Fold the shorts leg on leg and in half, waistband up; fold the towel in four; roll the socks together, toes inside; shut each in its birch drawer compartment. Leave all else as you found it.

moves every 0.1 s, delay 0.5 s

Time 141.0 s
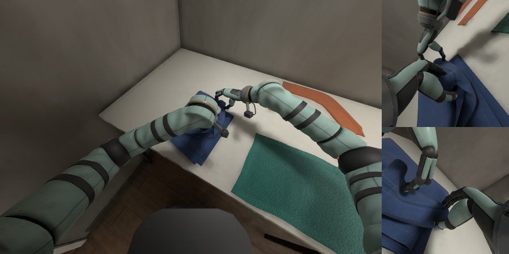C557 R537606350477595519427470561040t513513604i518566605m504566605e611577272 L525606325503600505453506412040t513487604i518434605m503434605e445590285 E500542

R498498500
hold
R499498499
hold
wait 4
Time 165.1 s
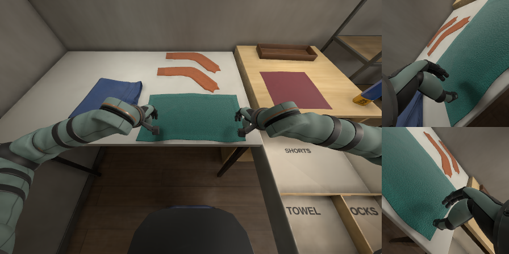C557 R549603318500600503494497600041t512512604i518566606m504566606e621563268 L464600319500600504494504400041t512487604i518434606m503434605e393574272 E500542

R499510499 L497516499
R500505499 L499509499
R500500499 L500502499
L500499499
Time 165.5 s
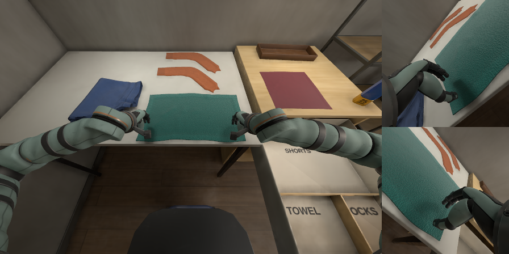C557 R547608318500600503499497600041t512512604i518566606m504566606e619567270 L457606318500600504500504400041t512487604i518434606m503434605e388576266 E500542

R500499499
hold
R500500499 L500499499
R500501499 L500500499
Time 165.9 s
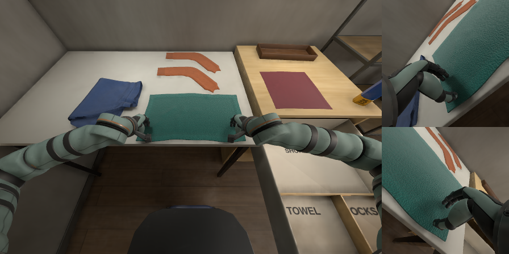C557 R547611318500600503499497600041t512512604i518566606m504566606e619569269 L456611318500600503501503400041t512487604i518434606m503434605e388578264 E500542

R500502499 L500501499
R500502499 L500501499
R500502499 L500501499
R500502499 L500501499
R500501499 L500501499
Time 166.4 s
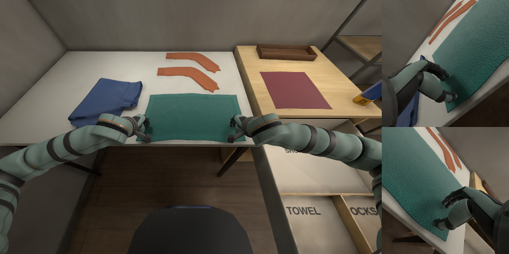C557 R547611318500600503499497600041t512512604i518566606m504566606e619570269 L456611318500600504501504400041t512487604i518434606m503434605e388578264 E500542

R500500499 L500501499
R500500499 L500502499
L500502500
R500501499 L500501500
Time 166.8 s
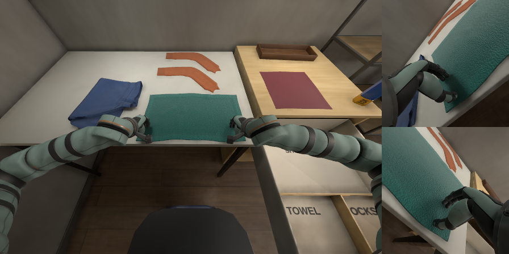C557 R547613318500600503499497600041t512512604i518566605m504566606e618570269 L456612318500600503501503400041t512487604i518434606m503434605e388579263 E500542

Rm500501500 L500501499
Lm501500500
R500501500t501499501m500501499
hold
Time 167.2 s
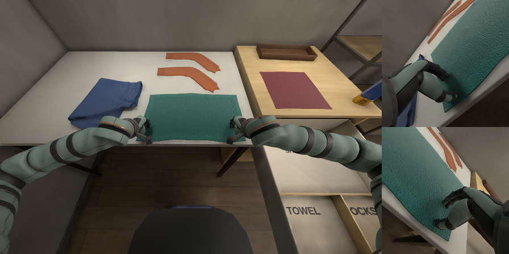C557 R547613318500600503499497600041t512513604i518566605m504566606e618571269 L456613318500600503501503400041t512487604i518434606m503434605e388580263 E500542

hold
Rt500502500i500497500m500498500 L500501500t500497500i499503499m500502500
R500501500t500505500i500495500m500496501 L500501501t500495500i500505500m500505500
R500501501i500495500 L500501501i500505500
R500501502i500495500m500496501 L500501502i500504500m500505500
R500501503501500500500t500505500i500494500m500495500 L500501502t500496500i500505500m500505500
Rt500505500i500494500m500494500 L500501502501500500500t500496500i500505500
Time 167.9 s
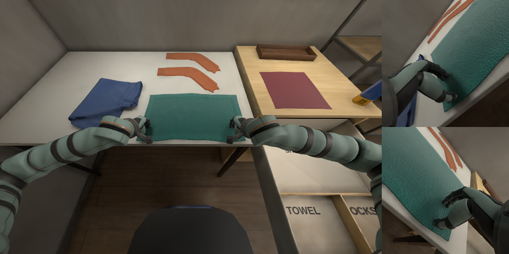C557 R547613318500600503499497600041t513513605i518566605m504566605e618571269 L456613318500600503501503400041t513487604i518434605m504434605e388580263 E500542

R500500502t500505500i500494500m500494500 L500501502t500496500i500505500m500504500
R500501502501500500500t500505500i500494500m500495500 L500501502501500500500t500495500i500505500m500504500
R500501502t500506500i500493500m500494500 L500501502i500505500m500504500
R500501502502500500500t500506500i500493500m500494500 L500501502501500500500t500495500i500505500m500504500
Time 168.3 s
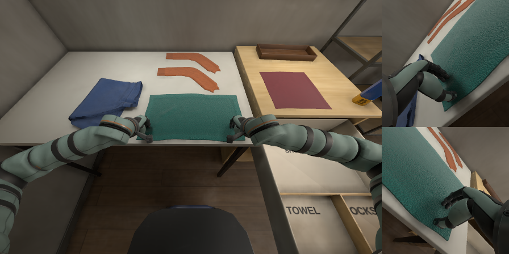C557 R547613319500600503499497600033t512515605i518560606m504561606e618571269 L456613319500600503501503400032t512485604i518440605m504440605e388580264 E500542

R500501502t500507500i500493500m500494500 L500500502502500500500t500495500i500506500m500504500
R500501502t500507499i500492499m500494499 L500500502t500495500i500506500m500504500
R500501502501500500500i500492499m500494499 Lt500495500i500506500m500504500
R500501502502500500500t500506500i500492499m500494500 L500501502502500500500t500495500i500507499m500504500
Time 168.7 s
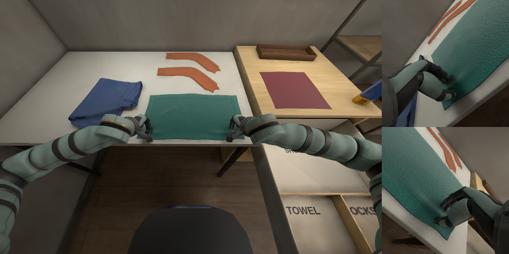C557 R547613320500600504499496600023t513519605i518554606m504555606e618571269 L456613320500600504501504400025t512482605i518445606m504444605e389580264 E500542

R500501501i500493499 Lt500495500i500507499m499504500
R500501501502500499500t500505500i499493498m500495500 L500500501502500500500t500495500i500507499m499504500
R500502502502500499500t500500499i499494498m500494499 L500501502t500494500m500504500
Rt500500499m500494499 L501501501501500500500t500494500i500505499m500505500
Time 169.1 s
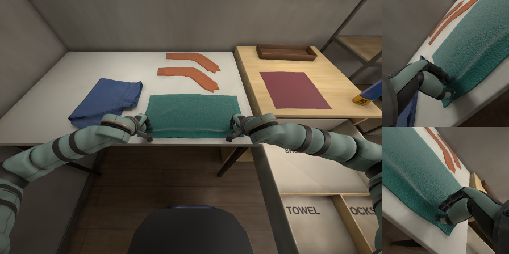C557 R547613321500600506499494600009t513526604i518546606m504548605e618571269 L456613321500600506501506400015t513478605i518451606m504449605e389580264 E500542

Rt501510498i499494498m500498499 Lt500498499i500505498m500505500
Rt502522494i498488495m500496497 Lm500505500
Rt503532487i497481490m501492494 Lt500499499i499501500m500505500
Rt504534484i497479489m501491494 L500501500t500491498i499503499m500501499
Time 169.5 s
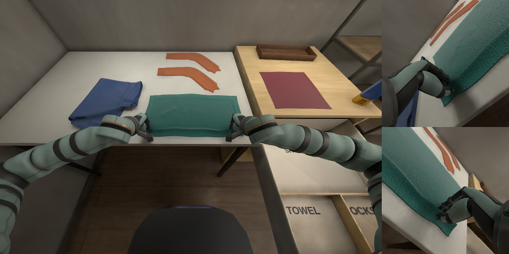C557 R547613322500600508499492600004t513526605i518543606m504543606e618572270 L456613322500600508501508400006t513474605i518457606m503454605e389580264 E500542

R501501500m501490495 Lt501480494i498510496m501504497
Lt503470487i497518491m501507494
Ri497479488 Lt504468484i497520489m501509494
Rt504533484
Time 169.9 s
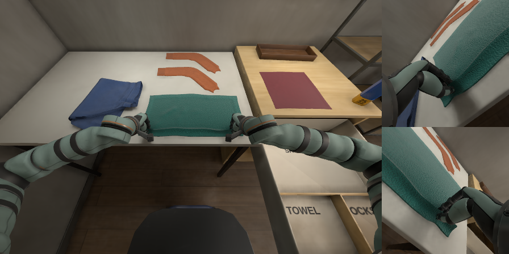C557 R547613322500600508499492600000t513528605i519541605m504541605e618572269 L456613322500600509501509400004t513474605i519458605m503458606e389581264 E500542

hold
Lt504469485m501509495
R500500500 L500500500i497520489
R500497501 L500497501
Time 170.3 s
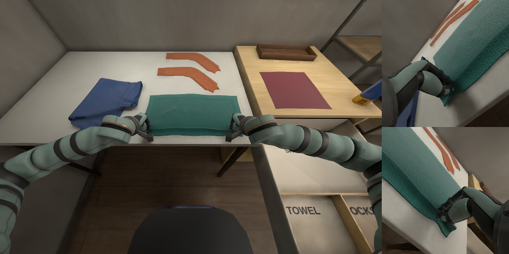C557 R547613322500600508499492600000t512529605i518541605m502540605e618572269 L456613322500600509501509400000t513471604i518458605m503459604e389581264 E500542

R501493502 L500493502499500500500
R501490503499500501500 L500490502m501510495
R500489502 L500488501499500500500
R500489502 L500488502
R500488503499500500500 L500488503499500500500
R500489505 L500489505
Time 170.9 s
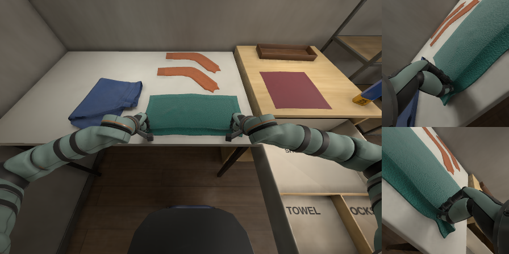C557 R547612322501600508499492600000t512529605i518541605m502540605e618571269 L456612322500600508500508400000t513471604i518458605m503459605e389580264 E500542

R500489505499501500500 L500489505499500500500
R500489506498501500500 L500489505498500500500
R500489506498500500500 L500489506498500500500
R500490507 L500490507498500500500
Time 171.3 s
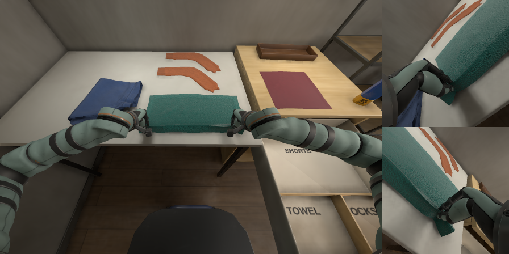C557 R547608324500600507499493600000t512529605i518541605m502540605e618568271 L456608324500600506500506400000t513471604i518458605m504459605e389577266 E500542

R501491507499500500500 L500491507
R501491507498500500500 L500492507499500500500
R501492507 L500492507499500500500
R501493507499500500500 L500492507499500500500
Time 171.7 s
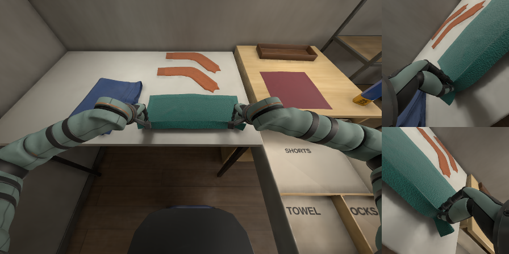C557 R547603327500600504500496600000t512529605i518541605m502540605e617565273 L456603326500600504500504400000t513471604i518458605m504459605e390574269 E500542

R500494506499500500500 L500493506499500500500
R500496504 L500496503
hold
L500498499
